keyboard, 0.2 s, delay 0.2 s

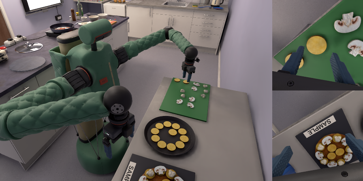R -54 552 431, 0 100 0, 61 0 79, 110. L 387 724 1176, 0 100 0, 30 0 -95, 55. Camera 775, 0 58 81, 100 -1 0

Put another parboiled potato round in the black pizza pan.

L> d2 f7 w1
